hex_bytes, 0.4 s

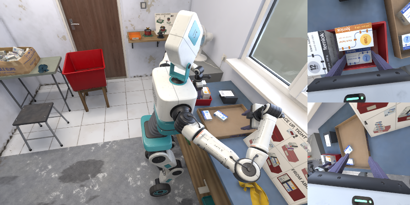R 563 730 622, 8 86 50, -21 50 -84, 78. L 408 908 1083, 15 99 0, 2 0 -100, 93. Base. Camera 955, 1 68 73, 100 -1 0

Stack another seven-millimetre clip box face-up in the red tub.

80080080080080080063C8058027EA7FE80480C27E800800800
